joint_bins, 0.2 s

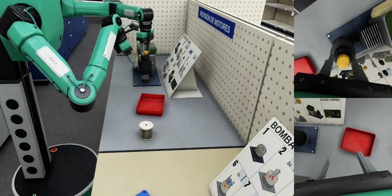R joints 47 31 -43 127 -135 109 49, 533 -134 229, 43 12 -89, 24 -97 -1, 72. L joints 84 31 -85 95 -95 93 -156, 608 119 201, 0 1 -100, 64 77 0, 45. Torso joints 732. Base. Camera 526 -1236 614, 6 88 -47, 100 -7 1

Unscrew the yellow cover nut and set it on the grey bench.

128 128 128 128 128 128 128 167 126 128 131 128 127 129 201 11 128 128 128 128
